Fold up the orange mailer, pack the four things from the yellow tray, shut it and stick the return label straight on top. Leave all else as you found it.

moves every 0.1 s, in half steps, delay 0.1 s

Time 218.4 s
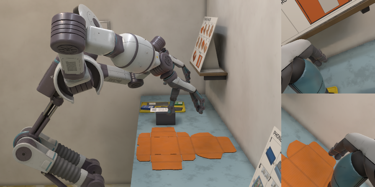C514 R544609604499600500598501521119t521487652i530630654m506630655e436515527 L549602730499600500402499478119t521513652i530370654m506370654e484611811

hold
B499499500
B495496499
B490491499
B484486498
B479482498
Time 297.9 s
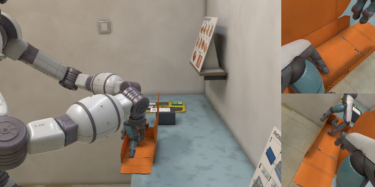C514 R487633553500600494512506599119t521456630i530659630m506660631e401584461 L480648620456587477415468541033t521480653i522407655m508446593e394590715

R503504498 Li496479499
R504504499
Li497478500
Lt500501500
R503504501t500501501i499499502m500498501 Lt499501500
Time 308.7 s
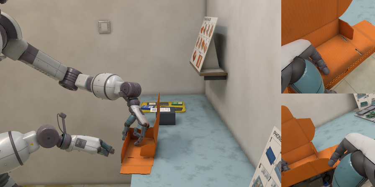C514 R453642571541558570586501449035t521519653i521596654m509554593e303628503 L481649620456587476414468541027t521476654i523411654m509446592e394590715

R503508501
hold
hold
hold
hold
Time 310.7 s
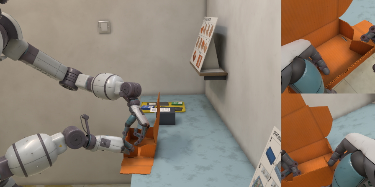C514 R473646587534558574591501458035t521519653i521597654m509554593e328635507 L481649620456587476414468541025t521475654i523412654m509446592e394590715

R500500514
hold
Ri500498500
Rt500502500i500499499
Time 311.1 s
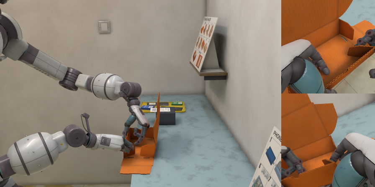C514 R473646590534558574591501458036t521519653i521598655m509554593e328636511 L481649620456587476414468540024t522474653i523412654m509446592e394590715

Rt500505500
R502502503
Rt500504500
R501502504t500503500
Rt500503500
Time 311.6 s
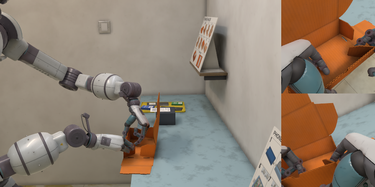C514 R473646590534558574591501458032t521524653i521598654m509554593e328636512 L481649620457587476414468540024t522474653i523412654m509446592e394590715

Rt500503500
R502500503t500503500
hold
R501502504502500499500t500503500
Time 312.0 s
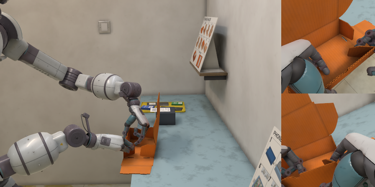C514 R473646590534558574591501458028t521527653i521598654m509554593e328636512 L481649620457587476414468540024t522474653i523412654m509446592e394590715

hold
R501502504t500503500
hold
R502502506t500503500
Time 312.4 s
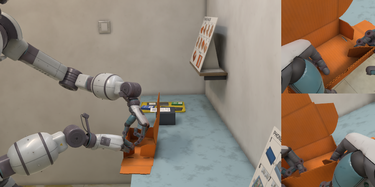C514 R473646591535557575590501457025t521531653i521598654m509554593e328636513 L481649620457587476414468540024t522474653i523412654m509446592e394590715

hold
Rt500502500
Rt500502500
Rt500502500
Rt500502500
Rt500502500
hold
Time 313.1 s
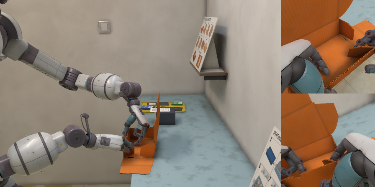C514 R472646591535557575590501457020t522536653i521598654m509554593e327636513 L481649620456587476414468540024t521474653i523413654m509446592e394590715

Rt499502500
hold
Rt500502500
Rt500502500
Rt500502500
Rt500502500
Rt500502500
Rt500502500
Rt500502500
Rt500502500
Rt500502500
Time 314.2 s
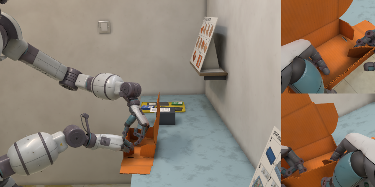C514 R472646591535557575590501457014t522541653i521598654m509554593e327636513 L481649620456587476414468540024t521474653i523413654m509446592e394590715

Rt500502500
Rt500502500
hold
Rt499502500
hold
Rt500502500
Rt500502500
Rt500502500
Rt500502500
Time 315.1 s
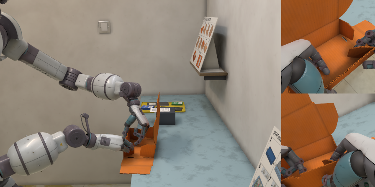C514 R472646591535557575590501457009t521547653i521598654m509554593e327636513 L481649620456587476414468540024t521474653i523413654m509446592e394590715

Rt500502500
Rt500502500
Rt500502500
Rt500502500
Rt500502500
Rt500500499i501497500
Rt500505498i501492500m500500497
